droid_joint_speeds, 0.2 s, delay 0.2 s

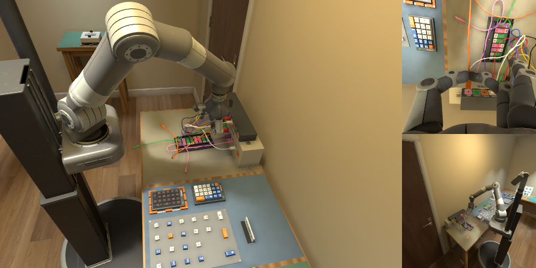R joints 54 36 59 114 -52 59 -74, 548 -42 1023, 3 5 -100, 13 99 6, 0, tips 0 -11 159, 30 95 176, 0 9 161, -30 95 176. Torso joints 824. Base. Camera 150 -727 1716, 33 66 -68, 92 -39 7

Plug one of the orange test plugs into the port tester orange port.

[-0.22, 0.37, -0.35, -0.18, -0.20, -0.24, 0.15, 1.00, 0.000, 0.000, 0.000, 0.000, 0.000, 0.000, 0.000, 0.000, 0.000, 0.000, 0.000, 0.000, 0.000, 0.000, 0.000, 0.00]
